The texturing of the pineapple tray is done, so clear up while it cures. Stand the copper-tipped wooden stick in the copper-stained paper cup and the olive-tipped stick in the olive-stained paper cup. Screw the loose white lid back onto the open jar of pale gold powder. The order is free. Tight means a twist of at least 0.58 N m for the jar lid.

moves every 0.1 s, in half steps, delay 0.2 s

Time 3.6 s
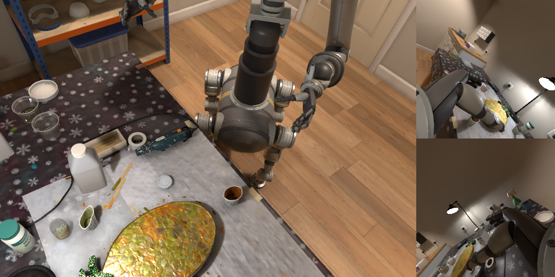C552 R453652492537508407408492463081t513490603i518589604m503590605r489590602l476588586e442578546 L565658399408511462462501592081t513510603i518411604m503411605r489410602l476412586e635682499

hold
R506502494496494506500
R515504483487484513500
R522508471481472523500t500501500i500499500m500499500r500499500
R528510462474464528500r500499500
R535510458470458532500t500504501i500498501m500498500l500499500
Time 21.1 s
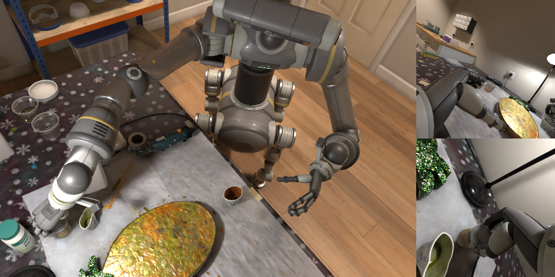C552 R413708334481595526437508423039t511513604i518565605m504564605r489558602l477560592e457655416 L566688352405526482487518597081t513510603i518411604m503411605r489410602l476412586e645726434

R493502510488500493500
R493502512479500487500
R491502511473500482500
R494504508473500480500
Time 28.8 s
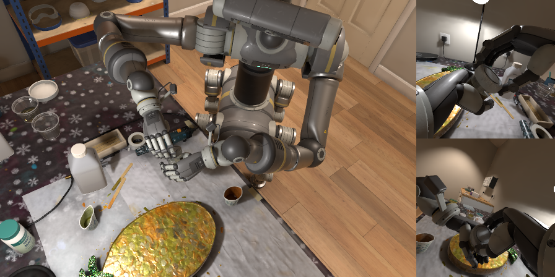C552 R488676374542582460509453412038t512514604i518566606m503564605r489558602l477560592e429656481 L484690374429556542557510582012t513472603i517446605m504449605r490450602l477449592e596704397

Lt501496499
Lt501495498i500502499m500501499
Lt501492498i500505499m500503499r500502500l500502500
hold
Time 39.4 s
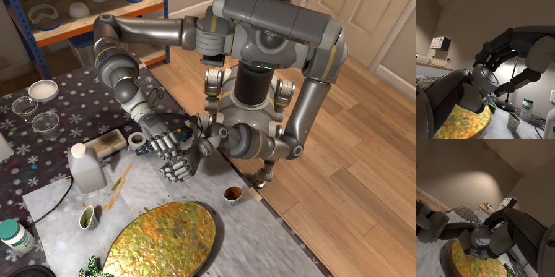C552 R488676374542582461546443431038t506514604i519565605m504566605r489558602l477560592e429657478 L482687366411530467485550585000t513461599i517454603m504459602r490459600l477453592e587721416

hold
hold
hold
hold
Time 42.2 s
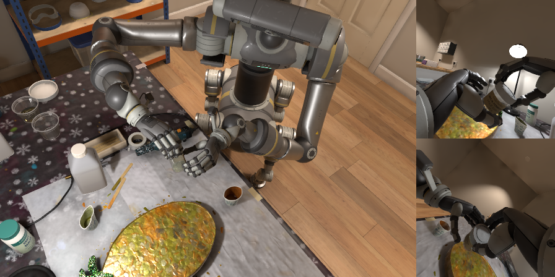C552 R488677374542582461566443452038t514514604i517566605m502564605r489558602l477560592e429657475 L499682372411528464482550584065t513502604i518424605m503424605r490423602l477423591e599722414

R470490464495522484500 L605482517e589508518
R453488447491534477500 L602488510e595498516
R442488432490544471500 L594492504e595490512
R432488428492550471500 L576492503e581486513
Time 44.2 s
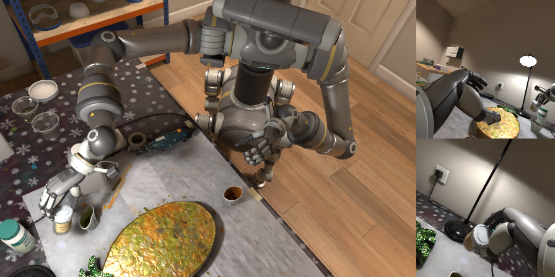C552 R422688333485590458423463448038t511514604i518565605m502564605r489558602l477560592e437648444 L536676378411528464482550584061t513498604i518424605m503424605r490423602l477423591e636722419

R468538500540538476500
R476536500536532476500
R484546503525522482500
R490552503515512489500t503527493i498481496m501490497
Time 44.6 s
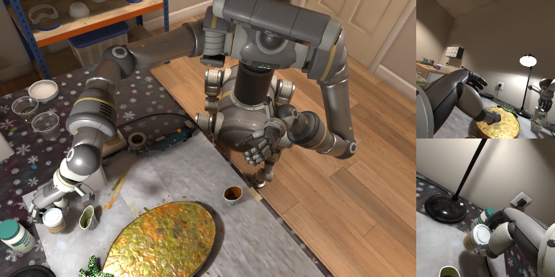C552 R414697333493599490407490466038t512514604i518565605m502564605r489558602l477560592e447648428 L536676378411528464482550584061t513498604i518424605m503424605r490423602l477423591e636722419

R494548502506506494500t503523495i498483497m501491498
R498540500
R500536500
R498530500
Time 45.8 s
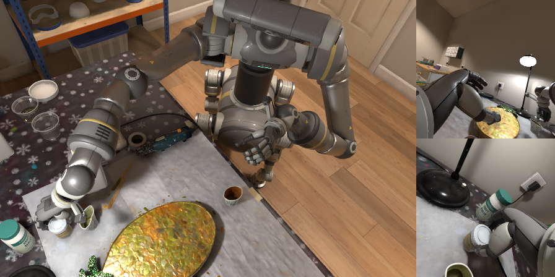C552 R413711334501600500404500473038t511513604i517565605m502563605r489558602l477560592e456657417 L536676378411528464482550584061t513498604i518424605m503424605r490423602l477423591e636722419

hold
hold
R500502498
hold
hold
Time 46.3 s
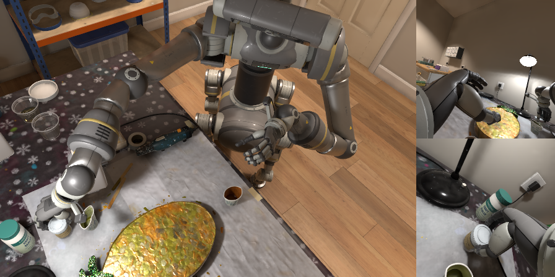C552 R413711334500600500404500473038t511513604i517565605m503563605r489558602l477560592e456657417 L536676378411528464482550584061t513498604i518424605m503424605r490423602l477423591e636721419

hold
hold
R500500500
hold
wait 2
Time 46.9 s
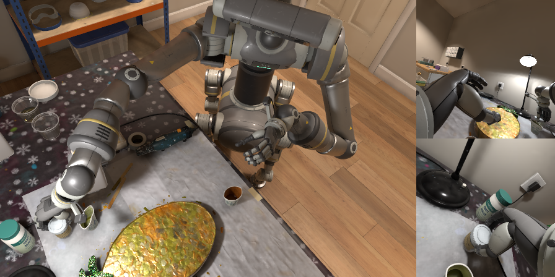C552 R413711334501600500404501473038t512514604i517565605m503564605r489558602l477560592e456657417 L536676378411528464482550584061t513498604i518424605m503424605r490423602l477423591e636721419

Rt502521495i499487497m500493498
R500502500t500504500i500498500m500499500
Rt500499500i500501500m500501500r500501500l500501500
hold
Rt500500499i500501500m501501500r500502500l500502500
Rr500502500l500502500
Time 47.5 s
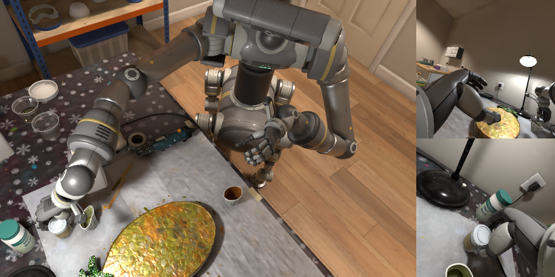C552 R413711334501600500404500473042t511511605i517567605m503565605r489558602l477560592e456657417 L536676378411528464482550584061t513498604i518424605m503424605r490423602l477423591e636721419

Rt500497500i500504500m500504500r500504500l500505500
Rt501492500i500508500m500508500r500510500l500510500
Rt501491500i500510500m500510500r500515500l500513499
Rt501495500i500505500m500506500
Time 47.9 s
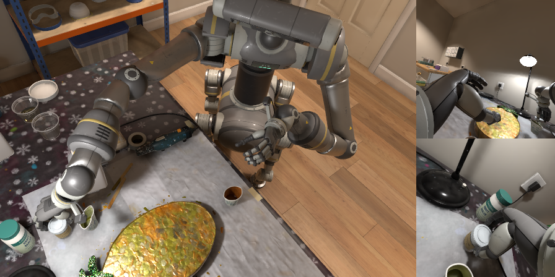C552 R413711334501600500404500473047t511509604i517570605m503568605r489562602l477564592e456657417 L536676378411528464482550584061t513498604i518424605m503424605r490423602l477423591e636721419

Ri500501500m500502500
Rt500501500i500498500
R500496500498500500500
R500482502496500504500
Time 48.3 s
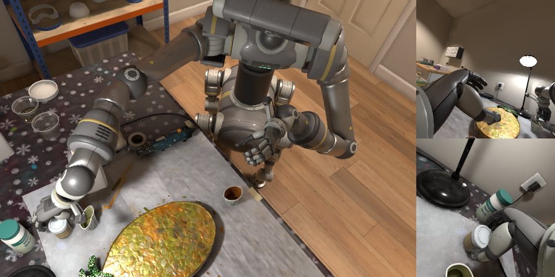C552 R413711334501600500404501473060t512503604i517576605m503575605r489575602l477576591e456657417 L536676378411528464482550584061t513498604i518424605m503424605r490423602l477423591e636721419

R502466506492500507500
R507454510485500509500
R509452513483500511500
R509458513485500509500
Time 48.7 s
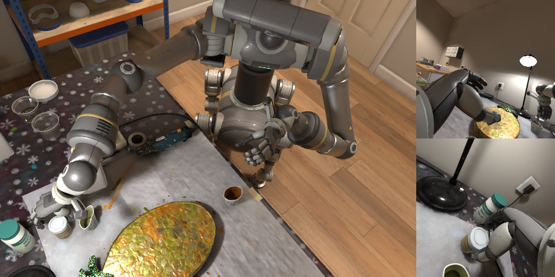C552 R413706335497600495404496473059t512504604i517575605m503575605r489575602l477576591e453654420 L536676378411528464482550584061t513498604i518424605m503424605r490423602l477423591e636721419

R507472508490500507500
hold
hold
R500500500
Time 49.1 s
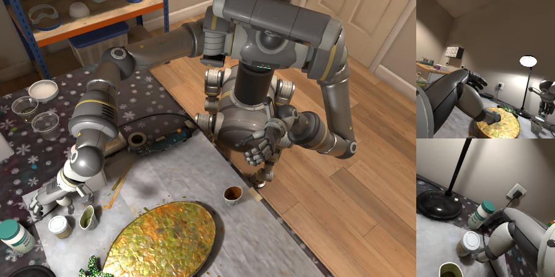C552 R415698336491598485404487474059t512504604i517575605m503575605r489575602l477576591e446650428 L536676378411528464482550584061t513498604i518424605m503424605r490423602l477423591e636721419

hold
Rm500499500l500501500
Rt500498500i499503500m500491498r500496500
R500502500t500493501i498508500m501477488r501481494l502490502
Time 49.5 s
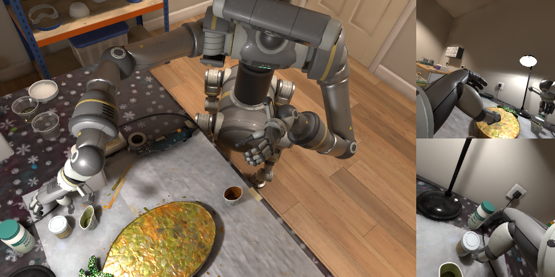C552 R415698337491599486404487474059t512504604i517575605m503575605r489575602l477576591e446650429 L536676378411528464482550584061t513498604i518424605m503424605r490423602l477423591e636721419

Rt500488500i496512499m502466470r502462476l505466496
Rt501489499i497510498m502474465r502465462l506456476
Rm501487474r502481462l504470460
Rt500497499l501491467
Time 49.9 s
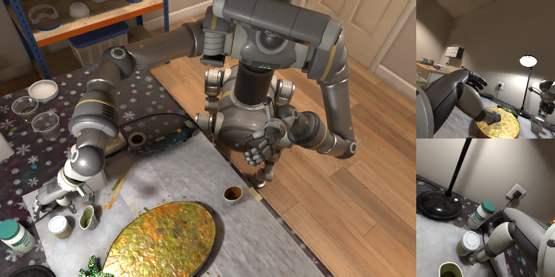C552 R415698336491599486404487474058t512494605i514586605m504544584r490544587l480552591e446650429 L536676378411528464482550584061t513498604i518424605m503424605r490423602l477423591e636721419

Rm500498494l499501483
Rm500499496l500501496
Rr500500499l501500498
hold
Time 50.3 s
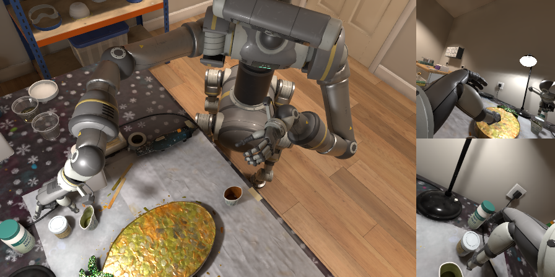C552 R415698337491599486404487474059t513490603i513585605m505537564r492534556l482532552e446650429 L536676378411528464482550584061t513498604i518424605m503424605r490423602l477423591e636721419

hold
Rl500500499
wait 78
R528502508494506502500t500508501i499497500 L523502489
R557504518488514503500t500511498i499493497e489488519 L548504477
R586506527482520503500t500513493i500491493 L570504468
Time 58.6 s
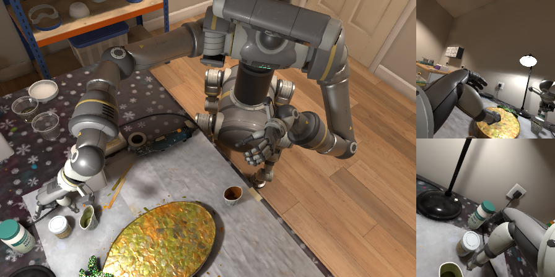C552 R415699337490598485404487474058t513490603i513585605m505536562r492534556l482532550e446650429 L537676377411528464482550584061t513498604i518424605m503424605r490423602l477423591e636721419

R604508533478524503500t500511488i500492489 L578504463e593458524
R610512541480526503500t500510489i500493488 L583506461e594450530
R609512549484528501500t500510493i500492492 L583506461e588448536
R600514564490532495500t501510497i501491496 L583506461e580448539
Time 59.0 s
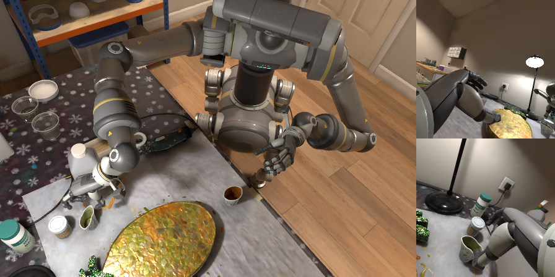C552 R434700343485595474402482491035t513507595i513573597m505536562r492534556l482532550e444648432 L552677370411528464482550584061t513498604i518424605m503424605r490423602l477423591e651715423

R587516580497534490500t501510499i501490499 L583506461e572450541
R566518594507534484500t501508500i501492500 L583506459e561450542
R542518605515534479500t500502499i500497499m500500499r500500499l500501499 L583506461e554452541
R507516609524532475500t499494500i500499500m501500500r500501500l500501500 L582506463e546454539
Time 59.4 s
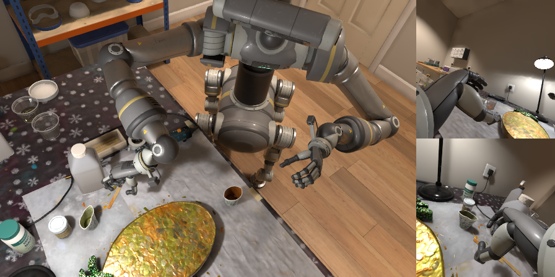C552 R454703357482594471402486515018t514518591i514561591m505536562r492534556l482532550e444649432 L569678362411528464482550585061t513498604i518424605m503424605r490423602l477423591e669704431

R475520607530530476500t500497500i500497500r500500501 L583506461
R458530592529524478500t500502500r500500501 L581504461
R457542571525518482500t501504500 L578506463
R469548540515510489500t501505500m499500500 L568506466
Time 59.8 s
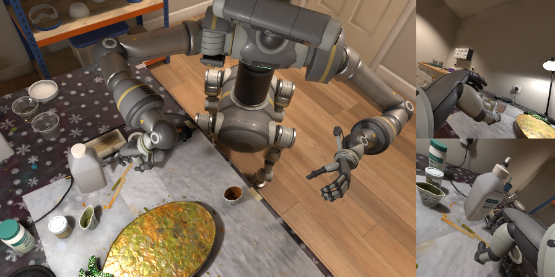C552 R454707380493599491406497535017t513517591i514557591m506536562r492534556l482533550e439651440 L587679354411528464482550585061t513498604i518424605m503424605r490423602l477423591e679694439

R483546513t501504499i501495499r500500499l500500499 L554504473
R494530502t501510496i502489495m500500498r500500497l500500498 L529502486
Rt500501500i500501500m500501500r500500499l500499500 L510502495
Ri499505502m500500501r500500501
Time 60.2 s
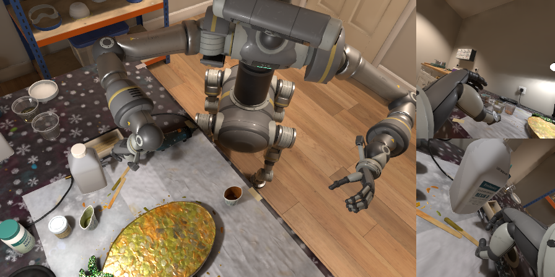C552 R449717388500600500409500541009t514523590i515553591m505536562r492534555l482533550e435655447 L600680348411528464482550585061t513498604i518424605m503424605r490423602l477423591e683689444

L500500500
R500502500
R500518502e502498494
R500536502502502500500
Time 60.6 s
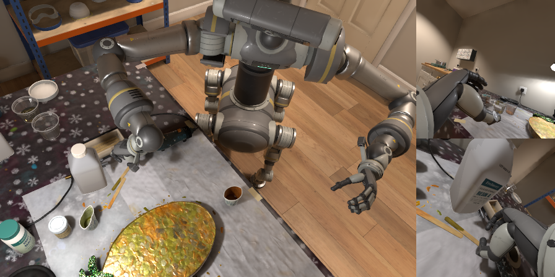C552 R449717388500600500409500541010t514524590i514556591m505536563r492534555l482532550e435655447 L601681347411528464482550584061t513498604i518424605m503424605r490423602l477423591e683689444

R500540500
R502536500
R502528502
R500522502
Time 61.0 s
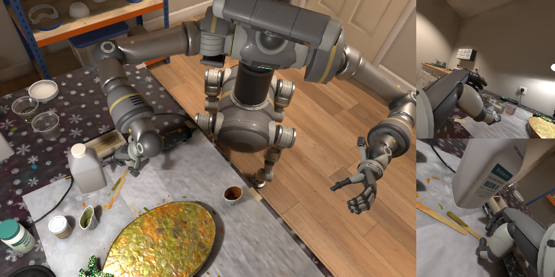C552 R449725388500600500409499541010t514523590i514556592m505536563r492534556l482532550e436657445 L601681347411528464482550584061t513498604i518424605m503424605r490423602l477423591e683689444

R500512500
hold
hold
Rt500501501i500499501
R500504500500500498500t500505501i500496501
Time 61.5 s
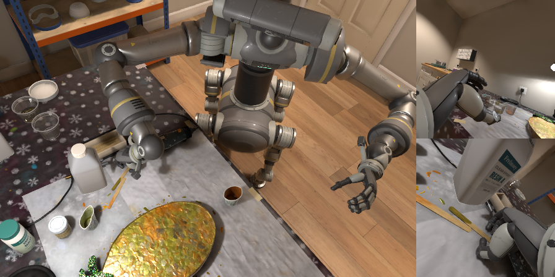C552 R449727388499600500409499541010t514523590i514556591m505536563r492534556l482532550e436658445 L601680348411528464482550584061t513498604i518424605m503424605r490423602l477423591e683689444

hold
Rt500503500i500496501
Ri500496501
Rt500501500i500496501
Ri500496501
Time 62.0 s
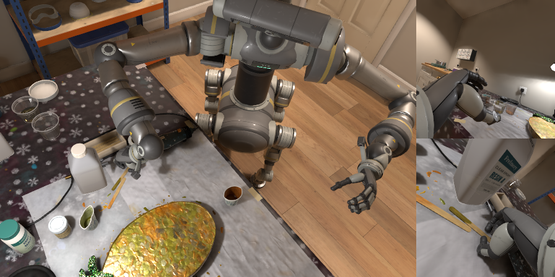C552 R449727388500600500409500541004t514528591i515552591m505536563r492534556l482532550e436658445 L601681348411528464482550584061t513498604i518424605m503424605r490423602l477423591e683689444

Rt500503500i500496501
Rt500503500i500496501
Rt500501500
R500506500t501502499i501498499m500500499r500500499
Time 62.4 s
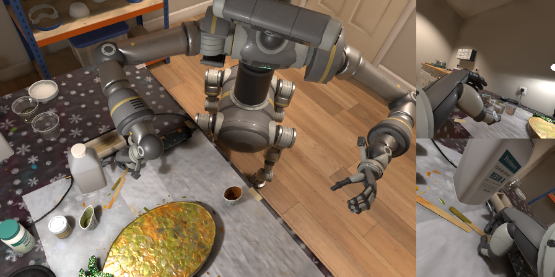C552 R449727388500600500409500541000t514529591i515547592m505536563r492534556l482532550e436658445 L601680348411528464482550584061t513498604i518424605m503424605r490423602l477423591e683689444

Rt501504497i501496497m500500498r500500498l501501498
Rt501507496i501494496m500500497r500500497
R500498500i501494497m500500497
R500488500m500500497r500500498l501500498
R500478500m500500497r500500498
R500472500
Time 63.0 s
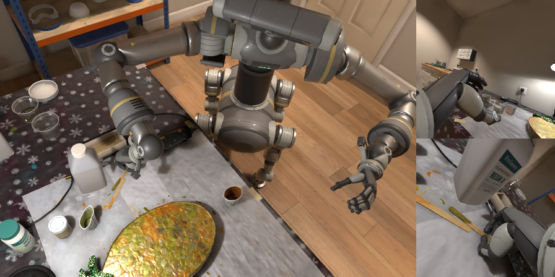C552 R449727388500600500409500541000t514529590i516547591m505536559r492534553l482533548e436658445 L601681347411528464482550585061t513498604i518424605m503424605r490423602l477423591e683689444

R500466500m500500497r500500498l500500498
R500464500
R500476500
R500490500m500501498r500500498l500500498
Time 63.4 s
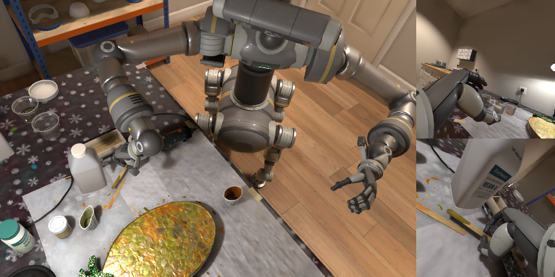C552 R449721388500600500409500541000t514529590i516547591m505536556r492534551l483533546e435657446 L601680347411528464482550584061t513498604i518424605m503424605r490423602l477423591e683689444

hold
hold
R500480498
R500462496502498502500m500501499r500501499l500501499e502480498
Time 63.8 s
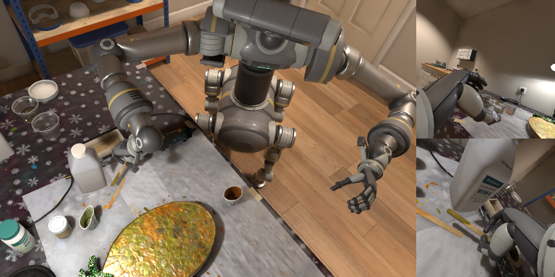C552 R449718388500600500409500541001t514529590i516547591m505537554r492534549l482533544e435656447 L601680347411528464482550584061t513498604i518424605m503424605r490423602l477423591e683689444

R501456480512486507500
R502460462519474511500e523468455
R501470446527464514500e534464438
R500476440531458516500r499501499l500501500e540468434
